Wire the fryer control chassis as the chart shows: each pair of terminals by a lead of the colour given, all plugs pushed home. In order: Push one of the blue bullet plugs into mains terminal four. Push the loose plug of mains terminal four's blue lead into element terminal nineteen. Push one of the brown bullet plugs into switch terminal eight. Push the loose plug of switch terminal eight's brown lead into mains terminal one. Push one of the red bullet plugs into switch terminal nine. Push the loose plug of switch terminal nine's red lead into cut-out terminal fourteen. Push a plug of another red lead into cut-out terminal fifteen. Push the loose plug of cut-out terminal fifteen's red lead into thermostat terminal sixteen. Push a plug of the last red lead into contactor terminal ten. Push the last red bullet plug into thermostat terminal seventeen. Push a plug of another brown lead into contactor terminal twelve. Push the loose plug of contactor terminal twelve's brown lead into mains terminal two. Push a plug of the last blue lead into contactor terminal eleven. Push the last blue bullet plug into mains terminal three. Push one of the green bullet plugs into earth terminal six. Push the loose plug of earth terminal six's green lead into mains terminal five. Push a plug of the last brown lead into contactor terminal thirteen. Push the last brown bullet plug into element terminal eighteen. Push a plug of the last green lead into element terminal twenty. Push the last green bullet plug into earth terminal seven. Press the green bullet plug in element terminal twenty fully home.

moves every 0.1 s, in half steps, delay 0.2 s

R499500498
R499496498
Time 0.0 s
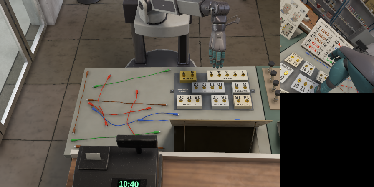C550 R564806548500600500486500401093t515490622i521603619m504605623r487605619l472601598e552766595

R496488498e500488500
R496478498e500478500
R497468500e501468502
R499460498e502462499
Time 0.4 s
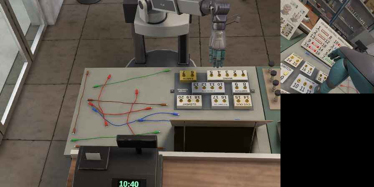C550 R563804548499600500486500401093t515490622i521603619m504605623r487605619l472601598e552765595

R499452498e502454499
R497450500e502452499
R497452500e500452500
R497456497e502456499
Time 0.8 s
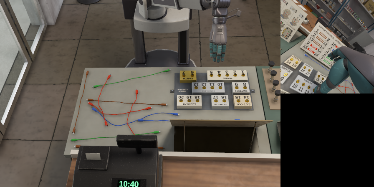C550 R564795548499600500486500401093t515490622i521603619m504605623r487605619l472601598e552756595

R497456497e502456499
R497456500e500456500
R497456500e500458500
R499464498e502464499
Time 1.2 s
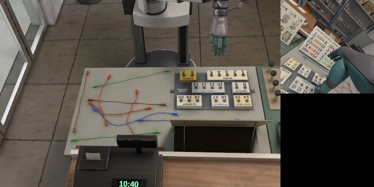C550 R564784548499600500486500401093t515490622i521603619m504605623r487605619l472601598e552746595

R497460497e502460499
R496456498e500456500
R497456500e500456500
R497458500e500458500
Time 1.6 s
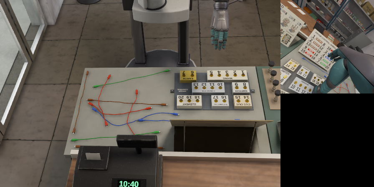C550 R564775548499600500486500401093t515490622i521603619m504605623r487605619l472601598e552737595

R497454497e503454500
R497456497e502456499
R497456500e500456500
R497456500e500458500
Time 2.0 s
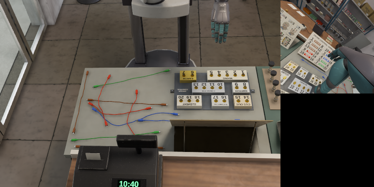C550 R564765548499600500486500401093t515490622i521603619m504605623r487605619l472601598e552727595

R497462497e502462499
R497472497e503470500
R497480500e500480500
hold
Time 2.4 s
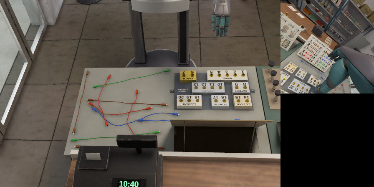C550 R564757548499600500486500401093t515490622i521603619m504605623r487605619l472601598e552718595

hold
R497498497
hold
hold
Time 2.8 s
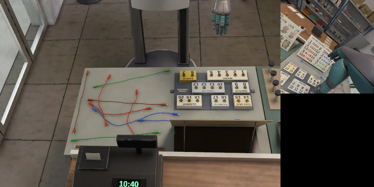C550 R564755548499600500486500401093t515490622i521603619m504605623r487605619l472601598e552715596

hold
Ri499500500m500497500
Ri498500500m500484501r500487503l500496502
Ri496500500m500454490r500461499l501477507
Ri495500500m501443474r502437478l506450499
Rm503453465r503445462l509443479
